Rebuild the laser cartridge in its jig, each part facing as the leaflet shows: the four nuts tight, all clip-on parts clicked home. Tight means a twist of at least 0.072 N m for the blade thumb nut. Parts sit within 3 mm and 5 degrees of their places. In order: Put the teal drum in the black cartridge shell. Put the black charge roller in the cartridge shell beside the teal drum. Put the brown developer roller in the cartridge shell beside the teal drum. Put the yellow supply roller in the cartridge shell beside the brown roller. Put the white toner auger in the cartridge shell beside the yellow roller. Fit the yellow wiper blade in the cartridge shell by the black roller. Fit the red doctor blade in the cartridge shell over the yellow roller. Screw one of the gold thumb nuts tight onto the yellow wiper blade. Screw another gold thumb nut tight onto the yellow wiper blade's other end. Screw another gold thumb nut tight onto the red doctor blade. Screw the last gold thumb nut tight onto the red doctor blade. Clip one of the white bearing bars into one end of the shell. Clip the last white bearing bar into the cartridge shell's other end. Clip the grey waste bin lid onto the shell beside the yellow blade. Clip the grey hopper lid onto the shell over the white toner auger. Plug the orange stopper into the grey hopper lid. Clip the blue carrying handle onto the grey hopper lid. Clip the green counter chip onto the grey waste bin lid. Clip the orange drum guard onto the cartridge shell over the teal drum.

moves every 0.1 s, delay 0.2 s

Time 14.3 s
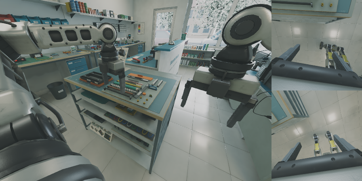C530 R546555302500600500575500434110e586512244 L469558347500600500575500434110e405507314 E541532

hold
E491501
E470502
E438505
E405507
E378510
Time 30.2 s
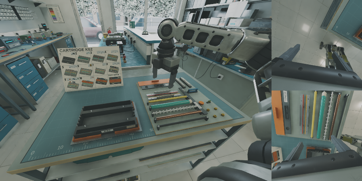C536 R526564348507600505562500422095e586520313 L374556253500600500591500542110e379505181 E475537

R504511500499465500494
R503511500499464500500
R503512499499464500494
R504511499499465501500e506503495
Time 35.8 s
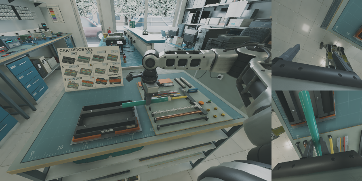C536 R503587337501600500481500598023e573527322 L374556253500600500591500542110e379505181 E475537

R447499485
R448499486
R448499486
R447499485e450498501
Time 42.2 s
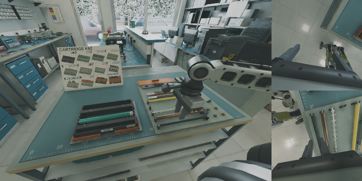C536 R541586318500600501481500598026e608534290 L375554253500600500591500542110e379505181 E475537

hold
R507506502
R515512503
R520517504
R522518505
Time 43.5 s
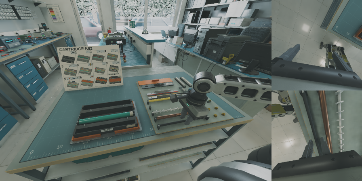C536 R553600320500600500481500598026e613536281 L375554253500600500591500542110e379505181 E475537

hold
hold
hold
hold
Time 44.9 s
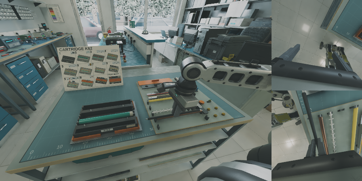C536 R532587320501600500481500598009e599531303 L374555253500600500591500542110e379505181 E475537

R446498498
R446499498
R445498499
R446498498e446491520
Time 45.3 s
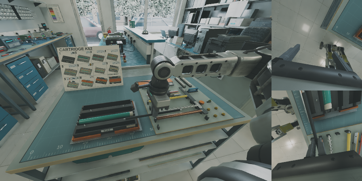C536 R509586319501600500481501598009e577525320 L375555253500600500591500542110e379505181 E475537

R446498498
R446498499
R446498499
R446498499
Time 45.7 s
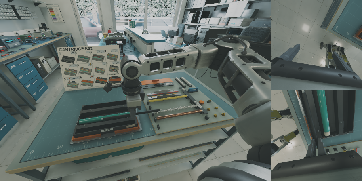C536 R485585318501600500481501598009e553523327 L375555253500600500591500542110e379505181 E475537

R447499499
R449498499e452498494
R454498499
R464499500
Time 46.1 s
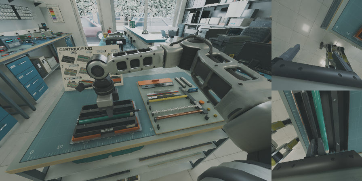C536 R461585317501600499481501598009e530523326 L375555253500600500591500542110e379505181 E475537

R476499500
R488499501
hold
hold
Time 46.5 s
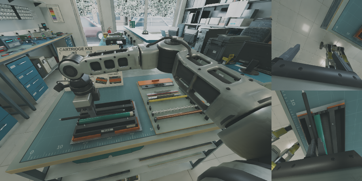C536 R447584317501600500481501598009e519524323 L375555253500600500591500542110e379505181 E475537

hold
R500500500
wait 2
R509505502
R519510504501500499500
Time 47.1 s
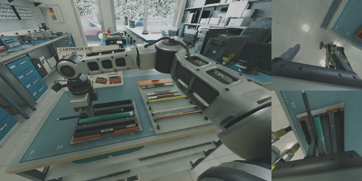C536 R447584317500600500481500598009e519524323 L375555253500600500591500542110e379505181 E475537

R526513505501500498500
R527513505500500497500
R522512503500500497500
R515511502
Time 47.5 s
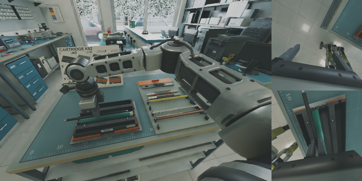C536 R455589319502600501481500598009e527526326 L374555253500600500591500542110e379505181 E475537

R507511501e504501501
R502511501
R499507500
hold
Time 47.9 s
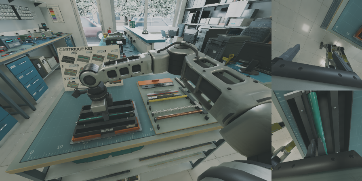C536 R461594320504600501481500598009e529527327 L374555253500600500591500542110e379505181 E475537

R498500500
R499500500
hold
hold
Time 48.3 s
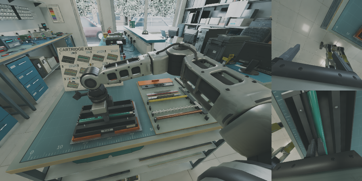C536 R460595320504600501481500598009e529528327 L375555253500600500591500542110e379505181 E475537

R500500500500500500510
R500500500500500500506
hold
hold
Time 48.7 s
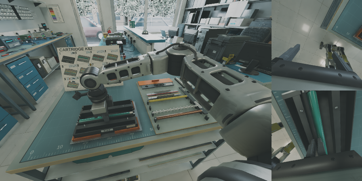C536 R460595320504600501481500598019e529528327 L375555253500600500591500542110e379505181 E475537

hold
R504494500
R511485501500500500503
R524482503
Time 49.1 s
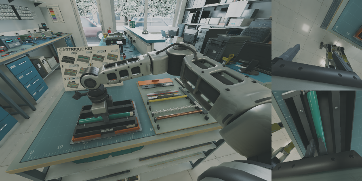C536 R461595320504600501481500598015e530527327 L375555253500600500591500542110e379505181 E475537

R540486504
R551491505500500501500
R555495506500500501505e557495496
R555498506
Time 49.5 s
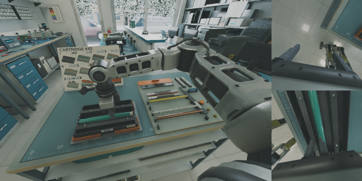C536 R474588321504600501481500598018e546524327 L375555253500600500591500542110e379505181 E475537

R556499505499500500503
R556499506
R556500506
R556500506500500501500
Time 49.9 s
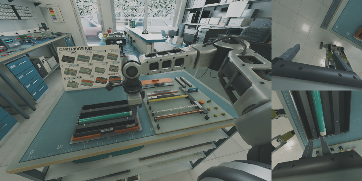C536 R498587323502600501481500598026e572524322 L375554253500600500591500542110e379505181 E475537

R556499506500500501505e552508466
R554499505e545506464
R550499505
R542499504499500500500
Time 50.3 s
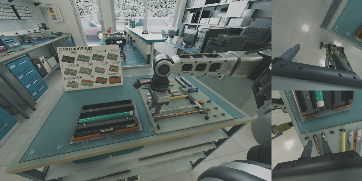C536 R522587326500600501481499598031e595528307 L374555253500600500591500542110e379505181 E475537

R532499504
R519500502
hold
hold
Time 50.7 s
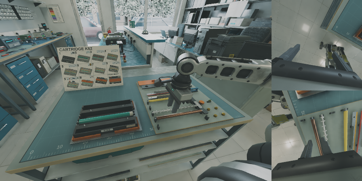C536 R539586327500600500481500598031e604532296 L374555253500600500591500542110e379505181 E475537

hold
hold
hold
hold
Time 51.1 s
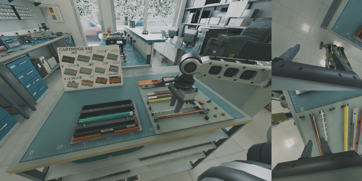C536 R539586327500600500481500598031e604532296 L375555253500600500591500542110e379505181 E475537

R508505502
R516511504
R521516504
R522518504
R517517503
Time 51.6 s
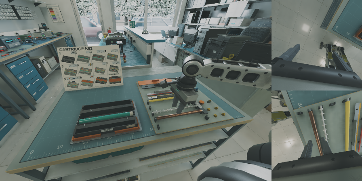C536 R545591329500600500481500598031e607534292 L374555253500600500591500542110e379505181 E475537

R511516503
R506515502
R502514500501501500500
R500509500
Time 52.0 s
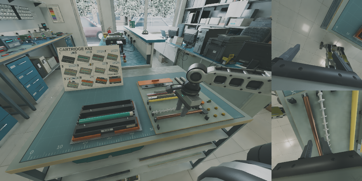C536 R551598330500600500481500598031e609535289 L375555253500600500591500542110e379505181 E475537

hold
hold
R500500499500500500469
hold
R500500500
